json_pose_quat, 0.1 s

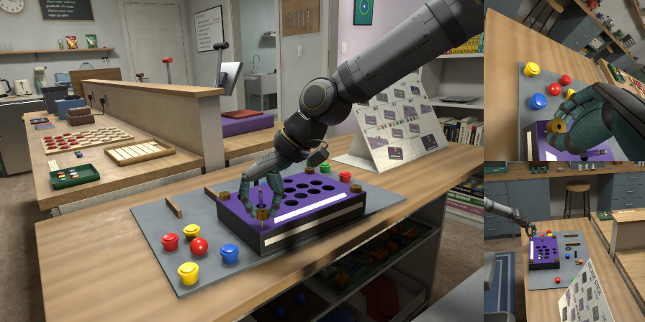R 416 226 98, 1 0 -100, 70 72 0, 18, tips 12 22 104, 20 53 105, 5 53 105. Base. Camera 1 497 358, 82 -47 -31, -51 -86 -6
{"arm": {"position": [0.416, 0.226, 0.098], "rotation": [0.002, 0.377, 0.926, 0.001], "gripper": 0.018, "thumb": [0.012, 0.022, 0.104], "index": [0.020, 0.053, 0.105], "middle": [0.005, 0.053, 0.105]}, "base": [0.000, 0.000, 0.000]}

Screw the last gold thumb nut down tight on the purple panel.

{"arm": {"position": [0.416, 0.225, 0.087], "rotation": [0.003, 0.377, 0.926, 0.001], "gripper": 0.003, "thumb": [0.013, 0.031, 0.102], "index": [0.019, 0.048, 0.103], "middle": [0.005, 0.048, 0.103]}}
